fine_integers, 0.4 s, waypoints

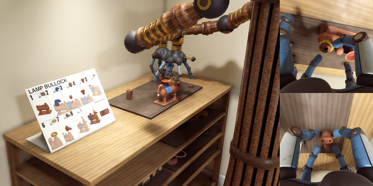R 825 -294 946, 0 0 -100, 83 -56 0, 62, tips 0 -41 179, 40 0 179, 0 40 179, -40 0 179. L 585 -146 1004, 5 -1 -100, -92 40 -5, 49, tips 0 35 165, 117 0 176, 0 -33 164, -117 0 176. Base. Camera -652 1270 1654, 68 -63 -37, -67 -74 2
82456,-29408,94607,-27682,-14789,58,6167,0,-4108,17914,4014,34,17926,20,4018,17931,-4013,-4,17927,58541,-14648,100385,-17006,25917,-578,4869,0,3511,16528,11699,0,17629,-44,-3318,16431,-11671,0,17641,0,0,0

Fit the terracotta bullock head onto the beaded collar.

82473,-29505,92299,-27721,-14807,-24,6181,0,-4116,17912,4027,34,17921,19,4033,17927,-4027,-4,17922,60857,-9235,103358,-17044,25989,-496,5341,0,3593,16493,14191,0,16147,-44,-3696,16657,-14178,0,16094,-1,-6,-2
